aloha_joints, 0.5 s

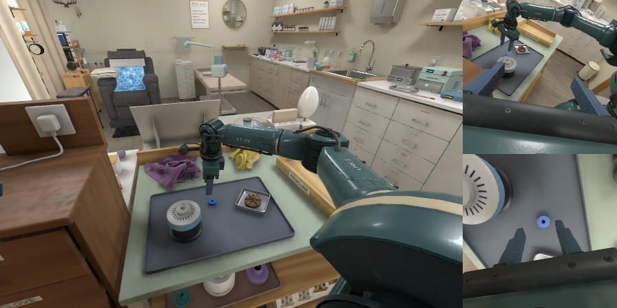R joints 75 52 -80 73 -97 79 -38, 558 -361 903, 10 7 -99, 85 -53 5, 50. L joints 58 37 -32 106 -64 75 -30, 424 52 1173, -10 -93 -35, -99 7 10, 110. Torso joints 404. Base. Camera 97 -60 1355, 64 -57 -51, -66 -75 0
[1.005, 0.646, -0.556, 1.846, -1.115, 1.310, -0.521, 1.00, 1.317, 0.912, -1.390, 1.282, -1.687, 1.387, -0.659, 0.45, 0.404, 0.000, 0.000, 0.000]

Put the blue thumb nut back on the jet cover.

[1.004, 0.647, -0.556, 1.847, -1.115, 1.309, -0.521, 1.00, 1.293, 0.807, -1.440, 1.088, -1.698, 1.423, -1.008, 0.45, 0.404, 0.000, 0.000, 0.000]
